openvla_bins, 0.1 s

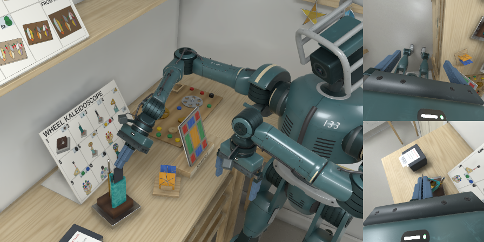R -199 137 1323, -53 85 0, -72 -45 53, 1. L 149 172 1136, -6 80 59, -69 -46 55, 110. Base. Camera 1145, 6 -80 -60

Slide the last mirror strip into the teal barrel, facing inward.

128 136 134 128 128 128 1 128 128 128 128 128 128 255 128 128 128
